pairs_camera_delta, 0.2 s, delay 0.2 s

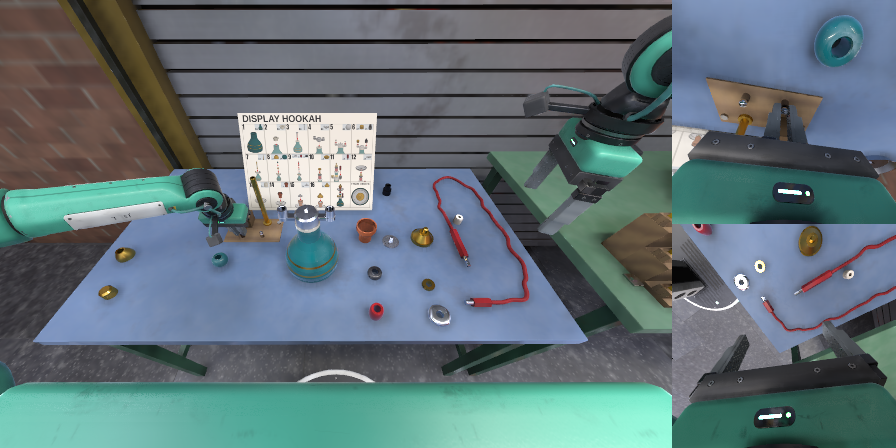R 355 -38 388, -1 67 75, 34 -70 63, 110. L -286 21 667, 1 45 89, -100 0 1, 10. Base. Head 0 48. Camera 545, 0 -67 -75

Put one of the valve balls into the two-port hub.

R: position x=+0 y=+0 z=+0 | L: position x=+25 y=-37 z=-58 rotation rx=+0.1 ry=+0.0 rz=+0.0 grip=-10 | base forward=+0 left=+0 turn_left=+0.0
